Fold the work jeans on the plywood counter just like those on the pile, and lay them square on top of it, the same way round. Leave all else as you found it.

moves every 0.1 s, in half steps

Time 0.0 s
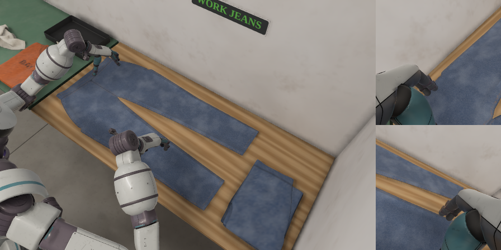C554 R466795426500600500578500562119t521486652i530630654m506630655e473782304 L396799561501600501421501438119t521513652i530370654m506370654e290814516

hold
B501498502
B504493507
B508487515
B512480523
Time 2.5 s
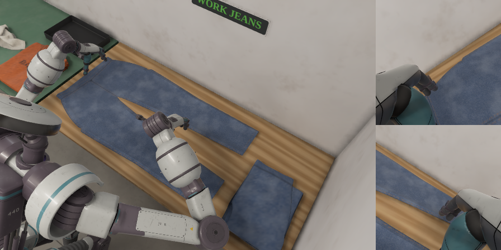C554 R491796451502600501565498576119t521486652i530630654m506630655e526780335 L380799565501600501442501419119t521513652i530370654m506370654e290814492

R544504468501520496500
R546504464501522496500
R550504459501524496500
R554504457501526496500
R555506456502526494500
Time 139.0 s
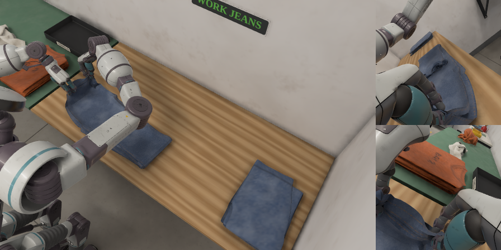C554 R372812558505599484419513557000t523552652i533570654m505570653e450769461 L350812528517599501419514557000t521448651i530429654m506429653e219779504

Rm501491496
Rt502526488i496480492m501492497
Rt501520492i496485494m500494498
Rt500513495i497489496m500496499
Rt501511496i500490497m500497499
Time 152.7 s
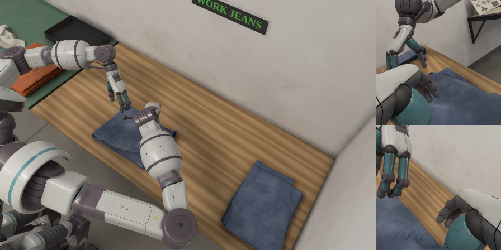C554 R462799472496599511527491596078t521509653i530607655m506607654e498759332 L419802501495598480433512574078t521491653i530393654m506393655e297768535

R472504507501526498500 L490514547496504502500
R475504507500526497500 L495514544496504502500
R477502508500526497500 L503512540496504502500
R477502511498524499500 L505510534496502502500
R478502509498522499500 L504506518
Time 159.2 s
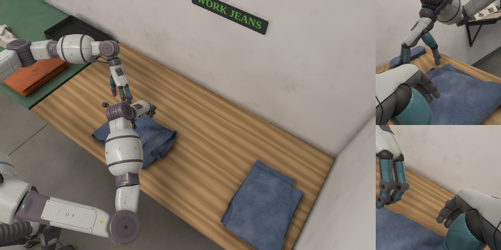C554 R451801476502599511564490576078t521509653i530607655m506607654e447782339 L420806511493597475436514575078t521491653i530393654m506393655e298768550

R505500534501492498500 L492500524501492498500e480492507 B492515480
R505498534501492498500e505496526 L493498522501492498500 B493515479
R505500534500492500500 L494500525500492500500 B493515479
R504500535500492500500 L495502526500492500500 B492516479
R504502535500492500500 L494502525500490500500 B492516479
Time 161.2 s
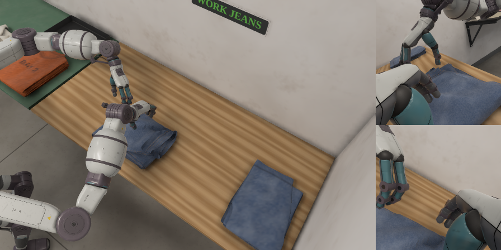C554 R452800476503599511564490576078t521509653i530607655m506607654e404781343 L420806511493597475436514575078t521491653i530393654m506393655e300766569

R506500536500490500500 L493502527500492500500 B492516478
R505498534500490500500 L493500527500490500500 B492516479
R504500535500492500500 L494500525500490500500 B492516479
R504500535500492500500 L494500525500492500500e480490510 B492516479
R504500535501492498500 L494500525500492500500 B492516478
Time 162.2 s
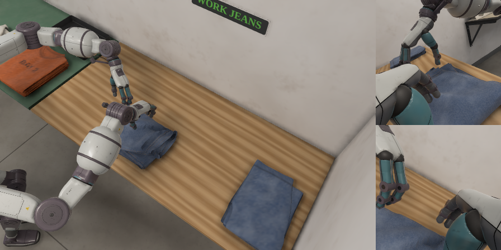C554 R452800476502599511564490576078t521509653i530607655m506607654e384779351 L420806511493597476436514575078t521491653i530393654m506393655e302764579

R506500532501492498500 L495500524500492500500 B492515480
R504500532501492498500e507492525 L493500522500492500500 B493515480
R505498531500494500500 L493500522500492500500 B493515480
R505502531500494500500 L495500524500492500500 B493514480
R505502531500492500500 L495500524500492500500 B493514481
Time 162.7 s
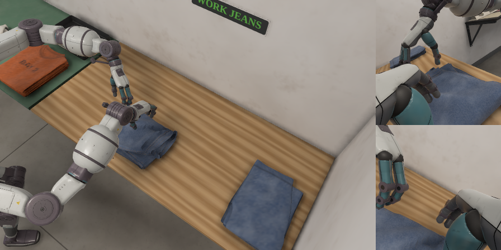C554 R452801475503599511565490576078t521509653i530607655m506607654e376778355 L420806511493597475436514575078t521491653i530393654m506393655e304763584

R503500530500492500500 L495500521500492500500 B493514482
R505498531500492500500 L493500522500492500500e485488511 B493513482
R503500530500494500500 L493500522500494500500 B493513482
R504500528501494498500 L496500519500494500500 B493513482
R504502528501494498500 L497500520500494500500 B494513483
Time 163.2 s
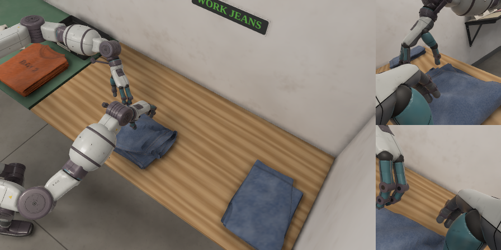C554 R452800475503599511564490576078t521509653i530607655m506607654e368777360 L420806511493597475436514575078t521491653i530393654m506393655e306761589

R504500528500494500500 L496500522500492500500 B494513483
R504500528500492500500 L495500521500492500500 B494512484
R504500525500494500500 L493500520500494500500 B494512484
R503498527500494500500 L494498518500494500500 B494511484
R505500524500494500500 L497500518500494500500 B494511484
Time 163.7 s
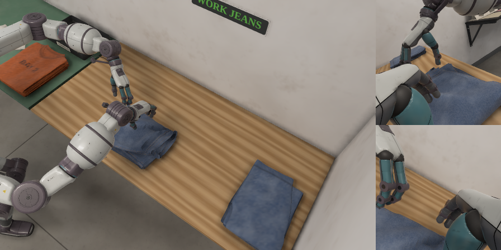C554 R452800475502599511565490576078t521509653i530607655m506607654e362776366 L420806511493597475436514575078t521491653i530393654m506393655e307760593

R505500524500494500500 L497502518500494500500 B494511485
R503500522500494500500 L495500516500494500500 B495511486
R502500524501494498500e505492516 L495500516500494500500 B495510486
R503500522501496498500 L497500518 B495510487
R503500520500496500500 L497500515500496500500 B495510487
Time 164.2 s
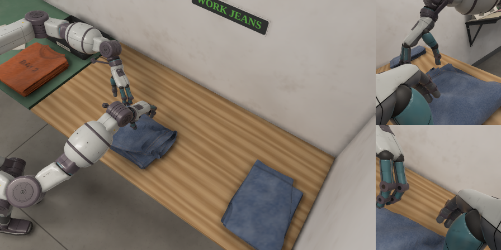C554 R452801475503599511564489576078t521509653i530607655m506607654e357774370 L420806511492597475436514575078t521491653i530393654m506393655e309760597

R503500520500496500500 L497500515500494500500 B495509487
R503500520500496500500 L497500515500494500500 B495509488
R501500518500494500500 L498500513501496498500 B496508489
R501500518 L498500513501496498500 B496508489
R504502515500496500500 L497500510500496500500 B496508489
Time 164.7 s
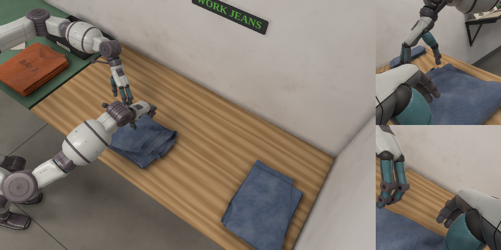C554 R452800475503599511565490576078t521509653i530607655m506607654e353773374 L420806511493597476436514575078t521491653i530393654m506393655e310759600

R504500515500496500500 L497500510500496500500 B496508490
R503498517500496500500 L496500512500496500500 B497507491
R501500516500496500500 L496500512 B497506492
R503500512 L498500509500498500500 B497506492
R502500511500498500500 L500500507500496500500 B497506492
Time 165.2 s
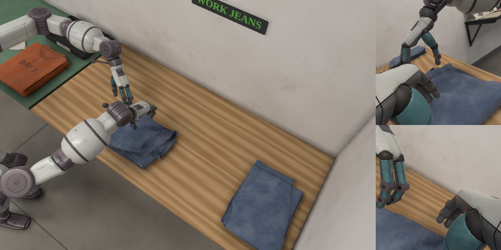C554 R452801475502599511565490576078t521509653i530607655m506607654e350772378 L420806511493597476436514576078t521491653i530393654m506393655e312758602

R502500511500496500500 L498500509 B497505492
R502500511 L498500509500498500500 B497505493
R503500510 L498500506500498500500 B498504494
R501500508500498500500 L498500506500498500500 B498504495
R502502507 L500500507500498500500 B498504495
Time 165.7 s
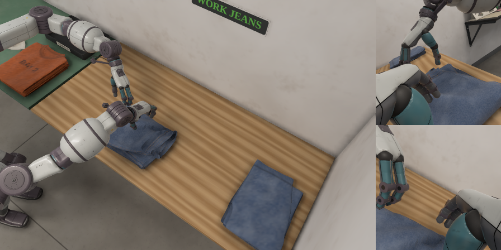C554 R452800475502599511565490576078t521509653i530607655m506607654e348772380 L420806511493597476436514576078t521491653i530393654m506393655e313758604

R501500506 L498500506500498500500 B498503496
R500498507500498500500 L498500506 B499503496
R500498507 L498500503500498500500 B499502497
B499502497
R500502503
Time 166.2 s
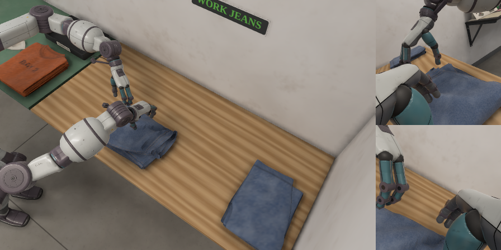C554 R452800475502599511565490576078t521509653i530607655m506607654e346771382 L420806511493597476436514575078t521491653i530393654m506393655e313757605

L500500500
L502500501 B500501499
hold
hold
hold
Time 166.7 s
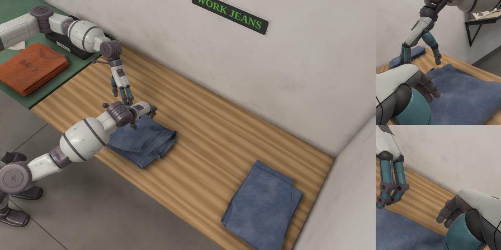C554 R452801475502599511565490575078t521509653i530607655m506607654e346771382 L421806511493597476436514576078t521491653i530393654m506393655e314758605

hold
hold
Re503482490
Re505460479
Re508450476
Re507448478
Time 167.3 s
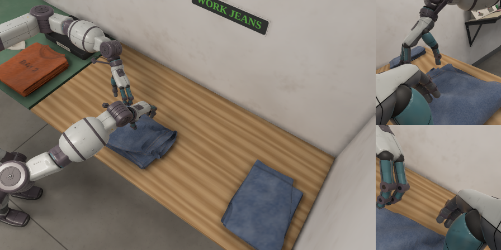C554 R452800475502599511565490575078t521509653i530607655m506607654e347765379 L421806511493597476436514576078t521491653i530393654m506393655e314758605

Re506448482
Re505446486
Re504446488
Re503446490
Re502448494
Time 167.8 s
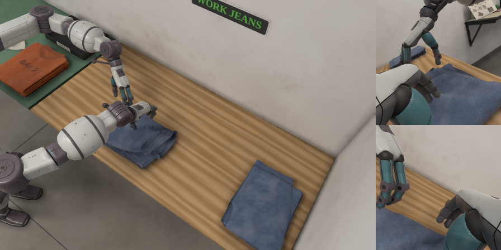C554 R452801475502599511565490575078t521509653i530607655m506607654e349750375 L420806511493597476436514576078t521491653i530393654m506393655e314758605

Re501460498
hold
hold
hold
R484500491500512500500t500498500i500502500m500502500 L501504498t500502500i500498500m500498500
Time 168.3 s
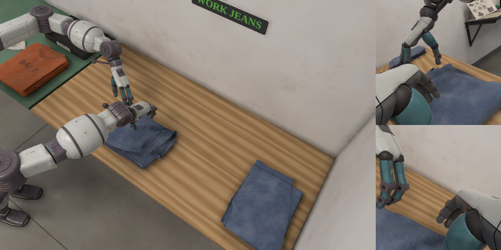C554 R452801475502599511565490575078t521509653i530607655m506607654e349745375 L420806511493597476436514576078t521491653i530393654m506393655e314757605

R466500485500522500500 L501508498
R456498482500526497500i500502500 L500510497
R455498487500526497500e484450451 L500510497
R455500490501526498500e485452459 L501512498498500499500
R456502492500528500500e487454471 L500514500
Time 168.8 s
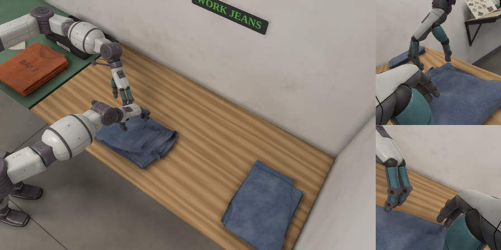C554 R442801471507599510580488559082t521507653i530609655m506609654e345734362 L421809510493597475436515576082t521493653i530391654m506391655e314759604

R455500497500528500500 L502512501
R454500499500526500500 L500512500500502500500
R456504500500526500500 L498512499
R456504502500526500500 L500512500
R455504504498528499500e498490499 L502512501
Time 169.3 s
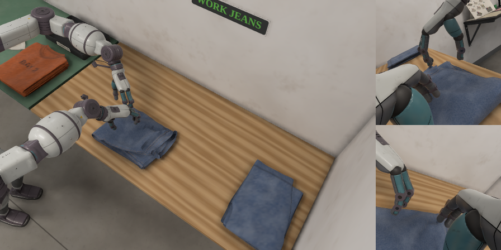C554 R430801471510599509592487537082t521507653i530609655m506609654e343729357 L421812510493597475437515576082t521493653i530391654m506391655e314760604

R456504505498528499500e501488506 L500512500498500499500
R457506508498526499500e503494510 L500512500
R456508510498526499500e505498514 L500512500
R457508511498526499500e507500520 L501512498
R459510512498528499500e508496523 L500512500
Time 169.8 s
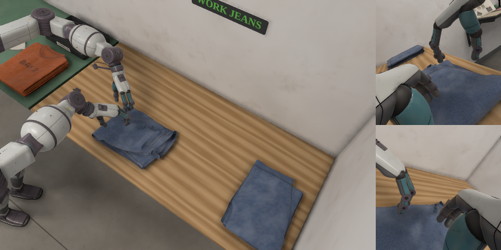C554 R418803472514599506598485513082t521507653i530609655m506609654e343728359 L421815510494596474437516576082t521493653i530391654m506391655e314761604

R459512515498528499500 L500512500501502498500
R458516516498526499500 L500512500
R459520515498526499500 L500512500498500499500
R462524514499528502500e513510539 L500512500
R465526517497528500500e515508548 L500512500
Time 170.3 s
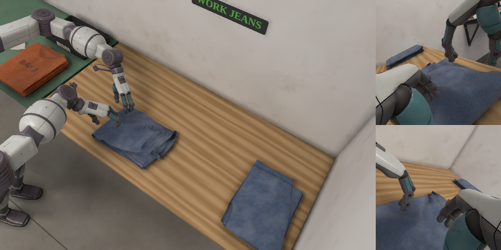C554 R408807475516599503598484488082t521507653i530609655m506609654e346730367 L421818510494596474438517576082t521493653i530391654m506391655e314762604

R468528516497526500500e515516551 L500510500
R471532516498526499500e513520547 L500512500
R475536514498528499500 L500512500500502500500
R481538513498528499500 L500510500
R485544511497526500500 L500514500
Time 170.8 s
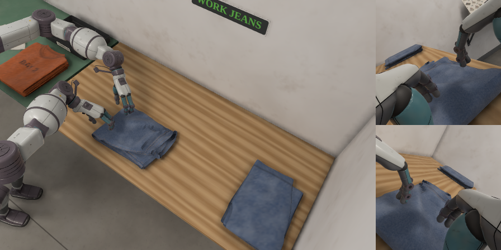C554 R401815479518598499591483463082t521507653i530609655m506609654e350736379 L421821510494596474438517577082t521493653i530391654m506391655e314763604

R490544510498526499500 L500512500498500499500
R495544506498526499500e507532545 L500512500
R498540503500516500500 L500518500
R499530502 L500524500
R498524499 L500524500
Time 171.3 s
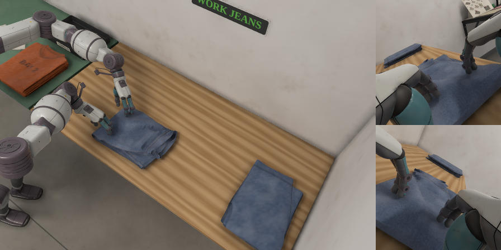C554 R400825480518598496584482449082t521507653i530609655m506609654e351745387 L421826510494596473438518577082t521493653i530391654m506391655e314765603

R500522500 L501522498
R500518500 L500518500
R500516500 L500516500
R500512500 L500512500
R500508500 L500508500
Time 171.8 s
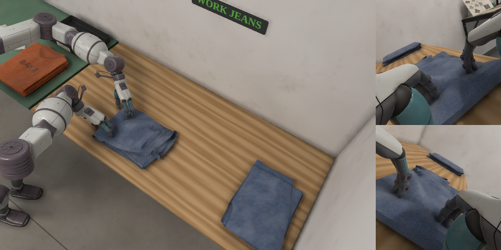C554 R400830480518598495584482449082t521507653i530609655m506609654e351748388 L421830510494596473438518577082t521493653i530391654m506391655e314767603

R500506500 L500506500
L500504500
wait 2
R503506500498500499500t500501500i500499500e501494506 L501506498t500499500i500501500
R504506498t500507500i500495500m500498500 L502508497498500499500t500493500i500505500m500502500
R505506496498500499500t501519500i500488500m500494500 L504508495t501482499i500512500m500506499
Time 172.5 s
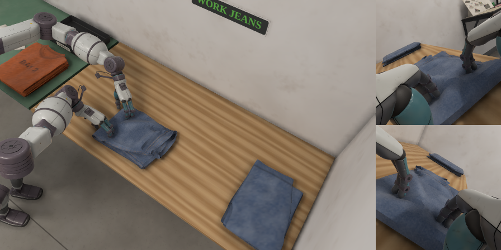C554 R400830480519598495584482449081t521507653i530608654m506609654e351747388 L421830509495596473439518577081t521493653i530392654m506391654e314767603

R508506496497500498500t501524499i500486500m500492500 L505508496497500498500t501477499i500515500m500507499
R507506498t502530496i500479499m500488499 L506508495t502470496i500520498m500512498
R504504498500500497500t501524495i500480497m500487498 L504504498497500498500t501476496i500519498m500513499
R503502500500500497500t499485501i500502500m500498501 L502502497t499513501i500496500m500503501
R503502500497500498500t498477503i500505501m500499502 L501504498498500499500t498522503i500492501m500502502
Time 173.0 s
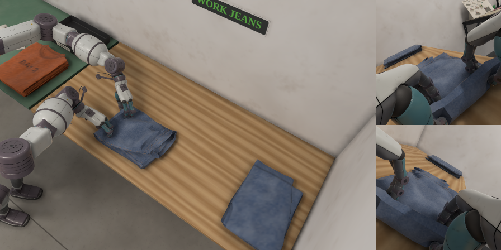C554 R401830479521598494583479449034t523538651i530590654m506595653e351747388 L422831508497595471439521576034t523463651i530412654m506405653e314768602

R503504500497500498500t498472503i500509501m500502502 L502504497497500498500t498527502i500488501m500499502e499496502
R505504496t499490501i500502501m500498501 L504504495497500498500t499510501i500496501m500503502
R505506496500500497500i500501500m500497500 L504508495497500498500
R507508498498500496500t499500500i500499500 L504508495497500498500t500494500i500503500m500502500
R507508498496500495500t499505500i500495500m500497500 L502510497497500498500t501479497i500512498m500504498
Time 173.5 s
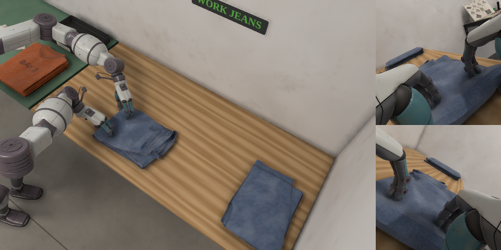C554 R402830479524597492583476449058t522517654i530596655m506594655e351747389 L423830507499595468439525576058t521483654i530402655m506407655e314768602

R508510496495500496500t501515498i500491499m500495499 L505512496495500496500t502466493i500519497m500507497
R509510494495500494500t502528495i500484497m500491497 L506508495494500495500t503464490i500522495m500511496
R506510495495500494500t503538490i500477494m500487496 L505504496494500495500t503473492i499519496m500511498
R504504498495500494500t502530491i500480495m500488497 L502502497495500496500t501485496i499515497m500509499
R504502498495500494500t501519494i500485496m500490498 L501502498495500496500t500494499i500511498
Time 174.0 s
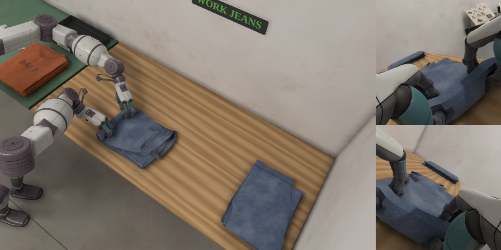C554 R404830478528595489582470450013t523548648i530580652m506582652e351747391 L424831506502593464440530574011t523450648i529419653m506418652e313770602

Rt500507499i500490498m500493500 L501504498t500498501i500507499m500504500
Rt500502500i500493499m500495500 Lt500502502i500504500m500503501
Rt499498502i500496501m500497501 Lt499504502i500503500m500502501
Rt499496502i500497500m500497500 Lt499505502i500502500
R503504500t499496502i500499500 Lt499504502i500501500
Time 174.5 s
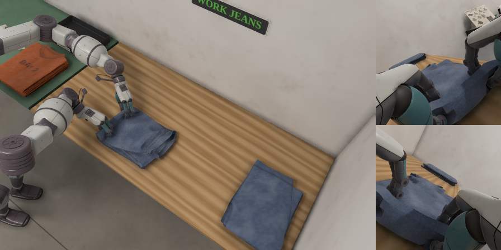C554 R404830478530595488581468451016t522542651i530578653m506579654e351746392 L424831505504593463441532574017t522457651i530420654m506420654e313770602

Rt499497501i500499500m500497500 Lt499504501
Rt499497501i500500501m500498500 Lt500503501i500500501
Rt499497501i500501501
Lt500502501m500500501
Rt500498501 Li500499500
hold
Lm500501500
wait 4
Rm500499500
hold
R501504498500500500500t500502500m500498500 L501504498500502500500t500499500i500501500
R503506500496500495500t500505499i500498500m500497500 L500506497495502496500t500495499i500504499m500503500
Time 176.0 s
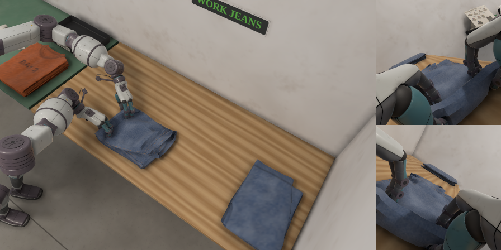C554 R404830478530595488581468451022t521536653i530579654m506579654e351746392 L424831505504593462441532574022t522462653i530419655m506420654e313771602

R503508500495500489500t501510498i500494499m500495499e500516510 L501508496490500493500t501490497i500507498m500504499
R502508501494500488500t502518495i500489497m500493498e498528509 L501508496489500492500t501482494i500512497m500506498
R503506500492500487500t503524492i500485495m500491496e498528509 L501506496489500492500t502475491i500516495m500508497
R504506498492500487500t503529489i499481493m501488496e498526509 L502506497489500492500t503472489i500518493m500509496
R504508498493500490500t503528489i499481493m501489496e498526509 L501508498489500492500t503473489i500518493m501509497
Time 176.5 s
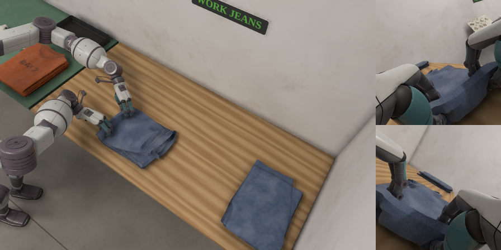C554 R405830477540590482577456453010t522544651i530575654m506575653e351751394 L424831504511588454444544570009t522454651i530424653m506425653e310775603

R504506498493500490500t503527489i499481493e498522506 L502506497489500492500
R504508498492500487500t503528489i500480493m500489496e497528508 L502506497489500492500t503474489i499518493m501509497
R505508496493500490500e497530508 L502506497490502493500t503473489i499519494
R504508498494500491500t503528488i500479492e496528505 L504504498492502494500
R502508497t503529488i499478492m501488495e497524500 L504504498494500495500i500520493m500509497
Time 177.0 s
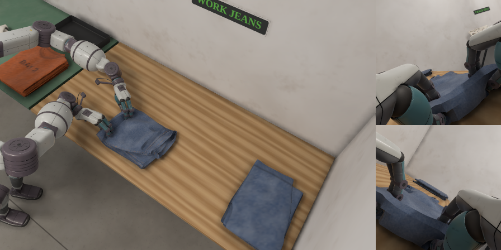C554 R405830477549584477572446456008t523545652i530574654m505573654e350758395 L425831504516583446448553566008t523453651i530423654m506425653e307781602

R502508497498500496500e497522500 L501506498495500496500t503472488i500521492m500511496
Re497516500 L501504498
R504508498498502499500t503530488i500478491m501488495
hold
hold
